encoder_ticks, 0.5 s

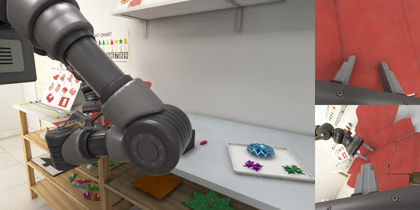R joints 17 50 -104 134 60 -11 -136, 333 -134 916, 79 59 -17, 41 -72 -56, 0. L joints 84 13 -128 73 -31 29 -138, 526 65 818, -24 -44 -87, -88 48 0, 50. Torso joints 784. Base. Camera -158 -707 1149, 83 51 -22, 52 -85 1
2237,2614,864,3574,2732,1918,504,0,3009,2193,590,2882,1697,2376,476,50,784,0,0,2048

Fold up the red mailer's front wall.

2134,2422,864,3362,2792,1975,482,0,3003,2191,588,2878,1698,2374,474,50,784,0,0,2048
